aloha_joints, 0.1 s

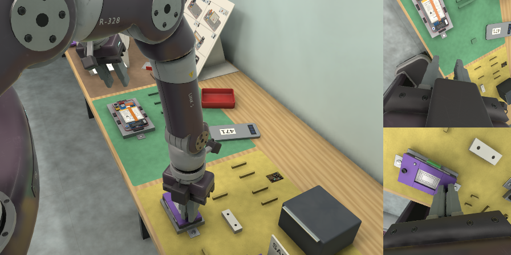R joints -25 55 34 79 0 10 168, 408 -27 46, 2 1 -100, 61 -79 1, 7. L joints 19 -9 67 103 22 -1 14, 362 295 222, 30 11 -95, 79 -58 19, 33. Torso joints 868. Base. Camera 185 -504 674, 35 72 -60, 90 -43 0
[0.332, -0.153, 1.173, 1.805, 0.377, -0.012, 0.252, 0.35, -0.435, 0.963, 0.597, 1.383, -0.007, 0.175, 2.930, 0.07, 0.868, 0.000, 0.000, 0.000]

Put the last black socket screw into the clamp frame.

[0.332, -0.152, 1.173, 1.804, 0.377, -0.012, 0.252, 0.35, -0.436, 0.961, 0.598, 1.385, -0.014, 0.171, 2.825, 0.00, 0.868, 0.000, 0.000, 0.000]
